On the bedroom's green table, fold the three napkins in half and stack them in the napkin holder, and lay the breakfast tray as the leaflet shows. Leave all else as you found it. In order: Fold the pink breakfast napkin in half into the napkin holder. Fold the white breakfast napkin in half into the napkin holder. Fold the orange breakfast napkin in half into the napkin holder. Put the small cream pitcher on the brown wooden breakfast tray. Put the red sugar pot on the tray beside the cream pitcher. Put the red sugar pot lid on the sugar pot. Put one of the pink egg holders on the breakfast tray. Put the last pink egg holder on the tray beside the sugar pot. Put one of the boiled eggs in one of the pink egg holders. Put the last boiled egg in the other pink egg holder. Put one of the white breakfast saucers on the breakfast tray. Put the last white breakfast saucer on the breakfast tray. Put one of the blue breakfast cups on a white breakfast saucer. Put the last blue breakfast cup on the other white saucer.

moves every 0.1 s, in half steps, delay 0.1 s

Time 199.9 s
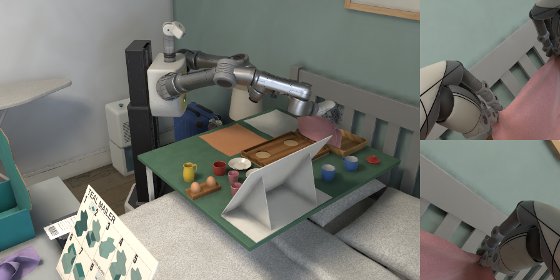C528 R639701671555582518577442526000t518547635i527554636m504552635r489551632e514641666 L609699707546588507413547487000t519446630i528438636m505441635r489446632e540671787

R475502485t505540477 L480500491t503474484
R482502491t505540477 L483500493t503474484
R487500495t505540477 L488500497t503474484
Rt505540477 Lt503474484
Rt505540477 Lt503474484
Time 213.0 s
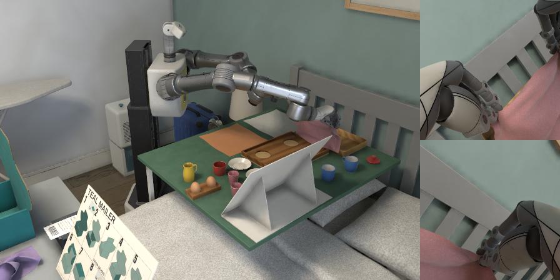C528 R640707671554582519578443526000t518547634i527555636m504552635r489551632e516646665 L611705709545589508412545484000t520445630i528438636m505441635r489447632e540667788

R515514514t505539478 L514516516499498502500t503474484e499506496
R514514516t505539478 L514518516499496502500t503474484e497508497
R514514516t505539478 L514516516t503474484e498508493
R513514514t505539478 L514516516t503474484e499506496
R513512514t505539478 L516514517499498502500t503474484e498508499
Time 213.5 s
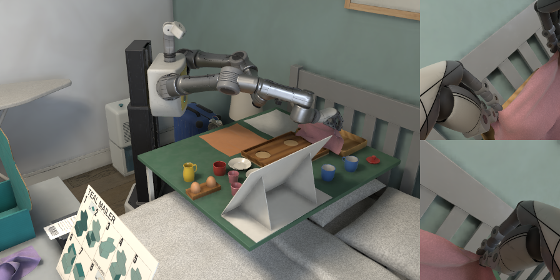C528 R645712675554582519578443526000t518547634i527555636m504552635r489551632e521651668 L616711712543590509412544482000t520445630i528438636m505441635r489447632e541668789

R514510516t505539478 L516514517t503474484e499512498
R514512516t505539478 L516514517499498502500t503474484
R514514516t505539478 L516514517t503474484
R515514514t505539478 L516514519499498502500t503474484
R515512514501498498500t505539478 L516514519t503474484
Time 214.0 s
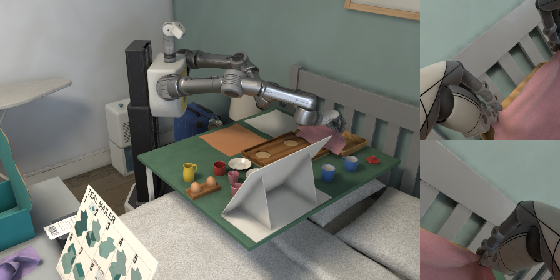C528 R649716678554582519578443526000t518547634i527555636m504552635r489551632e525655671 L621715716541591509411542481000t520445630i528438636m505441635r489447632e542670790

R515512514t505539478 L516514517498498499500t503474484
R514512516t505539478 L516514517498498499500t503474484
R514510516498500499500t505539478 L516512519499498502500t503474484
R515510514t505539478 L518510519t503474484
R514510516t505539478 L518512517t503474484
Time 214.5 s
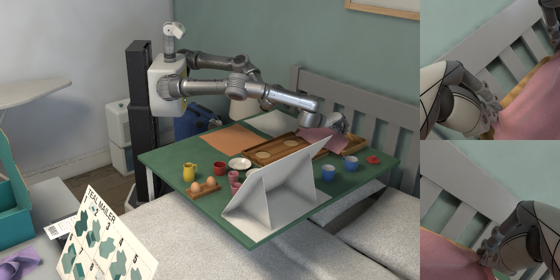C528 R654720682554582519577443527000t518547634i527555636m504552635r489551632e530660676 L626719720540591509411541479000t520445630i528438636m505441635r489447632e543673791

R516508517t505539478 L518512519500498500500t503474484
R516508517t505539478 L518508519t503474484
R514506516t505539478 L518506519498498499500t503474484
R514504516500502500500t505539478 L518506519t503474484
R512502516t505539478 L516504519500498500500t503474484
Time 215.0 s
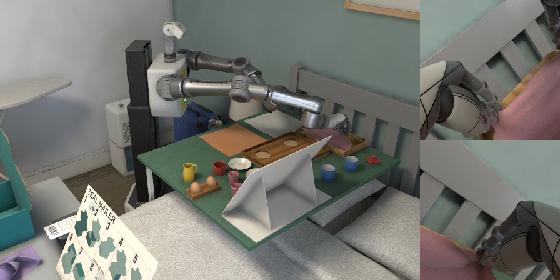C528 R659723685554582519577443527000t518547634i527555636m504552635r489551632e535665682 L632723724539591509411541478000t520445630i528438636m505441635r489447632e544677792

R511502513t505539478 L514502516t503474484
R508502510t505539478 L510500511t503474484
R502500507t505539478 L504500509t503474484
Rt505539478 Lt503474484
Rt505539478 Lt503474484
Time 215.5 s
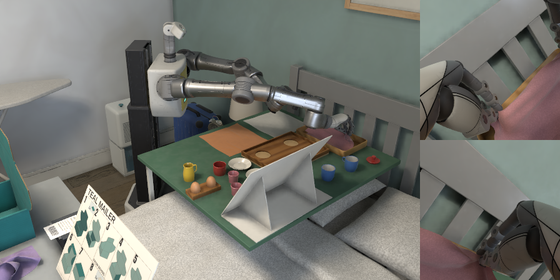C528 R662724687554582519578443526000t518547634i527555636m504552635r489551632e537668686 L635724727539591510411540477000t520445630i528438636m505441635r489447632e544678792

Rt505539478 Lt503474484
Rt505539478 Lt503474484
Rt505539478 Lt503474484
Rt505539478 Lt503474484
R497496503t505539478 Lt503474484
Rt505539478 Lt503474484
Rt505539478 Lt503474484
Rt505539478 Lt503474484
Rt505539478 Lt503474484
Rt505539478 Lt503474484
Rt505539478 Lt503474484
Rt505539478e506514510 Lt503474484e494518490
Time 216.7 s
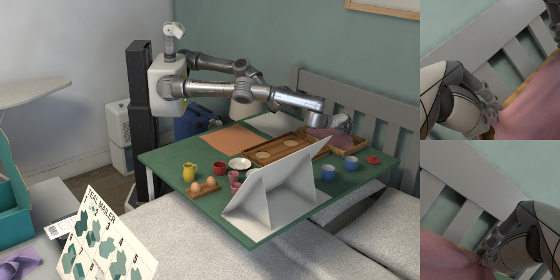C528 R662724687554582519578443526000t518547634i527555636m504552635r489551632e537668686 L635724727539591510411541477000t520445630i528438636m505441635r489447632e544678792

Rt505539478 Lt503474484e496528493
Rt505539478 Lt503474484
R495496503t505539478 L495496503t503474484
R492492500t505539478 L492492500t503474484
R486486496t505539478 L488486497501498498500t503474484e492492483
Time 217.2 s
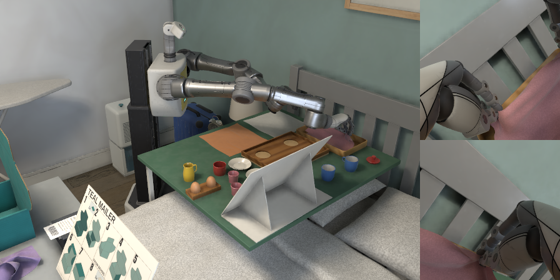C528 R662724687554582519578443526000t518547634i527555636m504552635r489551632e537667685 L635723726539591510411540477000t520445630i528438636m505441635r489447632e544680792

R485484494500498500500t505539478 L486484496t503474484
R484482492500496500500t505539478 L483480493t503474484
R482480491t505539478 L483478493t503474484
R481482493500496500500t505539478 L483480493501498498500t503474484
R481482493t505539478 L481482493t503474484
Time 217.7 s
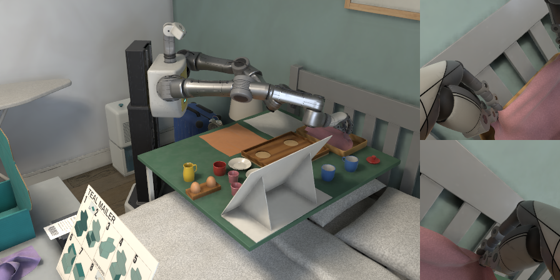C528 R659720685554582520577443528000t518547634i527555636m504552635r489551632e534663681 L632719724540591511412541477000t520445630i528438636m505441635r489447632e543676791

R484482492501496498500t505539478 L482484491t503474484
R483484493t505539478 L480486491t503474484
R484486492498498499500t505539478 L478488490t503474484
R485488494t505539478 L478492490t503474484
R487490495500498500500t505539478 L478496490t503474484
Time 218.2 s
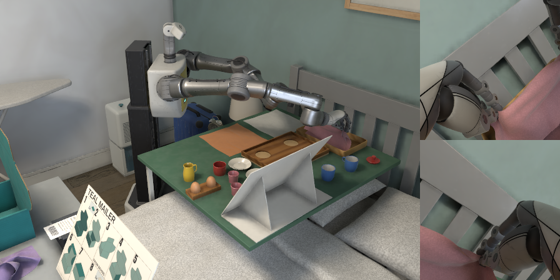C528 R655717682554582520576442530000t518547634i527555636m504552635r489551632e531660677 L627716721541591511413542476000t520445630i528438636m505441635r489447632e541675789

R486490496t505539478 L478498490t503474484
R486490496500498500500t505539478 L478498490500502500500t503474484
R486490496500498500500t505539478 L478498490t503474484
R488490497t505539478 L480498491t503474484
R490492497t505539478 L483498493t503474484
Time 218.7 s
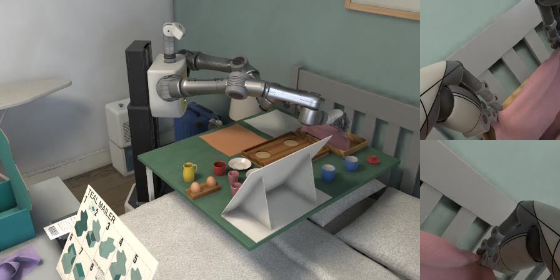C528 R653715680554582521576442530000t518547634i527555636m504552635r489551632e528658675 L622716717541591511412542477000t520445630i528438636m505441635r489447632e540674787

R492496500t505539478 L488498497t503474484
R494496500t505539478 L492498500t503474484
Rt505539478 Lt503474484
Rt505539478 Lt503474484
R497498503t505539478 Lt503474484
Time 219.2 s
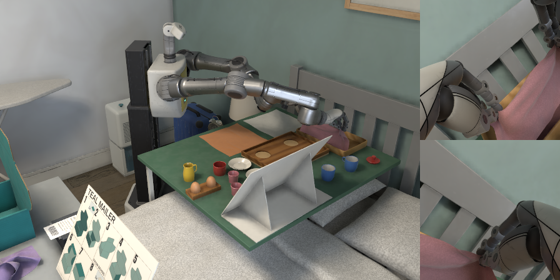C528 R652714680554582522576442530000t518547634i527555636m504552635r489551632e528657674 L621716715541591511412542477000t520445630i528438636m505441635r489447632e540674787

Rt505539478 Lt503474484
Rt505539478 Lt503474484
Rt505539478 Lt503474484
Rt505539478 Lt503474484
Rt505539478 L499498504t503474484
Rt505539478 Lt503474484
Rt505539478 Lt503474484
Rt505539478 Lt503474484
Rt505539478 Lt503474484
Rt505539478 Lt503474484
R498498501t505539478 L497498503t503474484
R498500501t505539478 L497502503t503474484
R499504504500498500500t505539478 L497508503t503474484
